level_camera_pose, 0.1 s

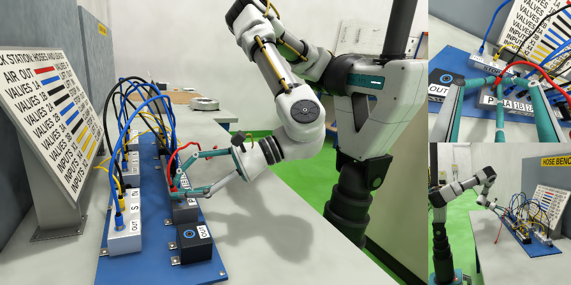R -66 281 443, -88 47 -4, -5 -1 100, 6, tips 0 -17 199, 6 4 197, -4 4 197. Base. Camera 354, 2 35 94, 100 -6 0
R483570361412547496495499600006t500500500i500500500m500500500 B500500500

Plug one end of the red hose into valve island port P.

R486570361412548497495498600011t500526490i497484496m502484496
